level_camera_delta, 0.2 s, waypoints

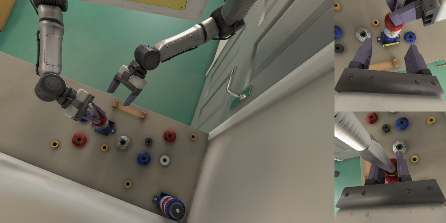R -153 689 227, 77 54 -32, -39 0 -92, 25. L -84 673 303, -54 55 -64, -77 0 64, 67. Base. Camera 841, 13 93 35, 99 -13 0

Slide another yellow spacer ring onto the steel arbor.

R500505500500500500512 L500500500 B500500500
